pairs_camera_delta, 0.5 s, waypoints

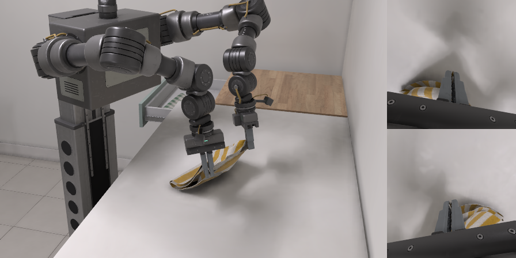R 46 128 1345, 16 94 29, -98 18 -7, 4. L 189 53 1517, 15 95 28, 13 26 -96, 3. Base. Camera 1596, 1 -91 -41

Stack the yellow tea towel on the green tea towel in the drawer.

R: position x=-82 y=-175 z=+37 rotation rx=-11.7 ry=+20.7 rz=-2.6 grip=-3 | L: position x=-29 y=-153 z=-10 rotation rx=-11.5 ry=+20.8 rz=-2.2 grip=-3 | base forward=+0 left=+0 turn_left=+0.0
